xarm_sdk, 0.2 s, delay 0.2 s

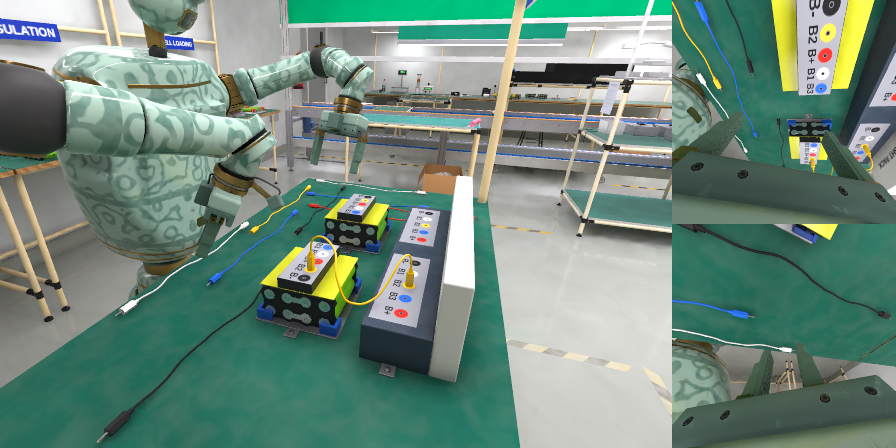R 342 -229 128, -38 -25 -89, 54 -84 0, 32. L 475 104 211, -12 -34 -93, 95 -32 -1, 110. Base. Camera 752 -695 431, -29 86 -41, 95 32 1
right.set_servo_cartesian([342.3, -229.3, 127.6, 179.8, 27.2, 32.3])
right.set_gripper_position(247)
left.set_servo_cartesian([475.3, 103.6, 211.1, -179.5, 21.3, 71.7])
left.set_gripper_position(850)
base.move(0.0, 0.0, 0.0)

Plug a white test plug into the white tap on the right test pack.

right.set_servo_cartesian([293.8, -253.7, 116.7, 179.9, 38.7, 45.9])
left.set_servo_cartesian([475.4, 103.8, 211.0, -179.5, 21.3, 71.7])
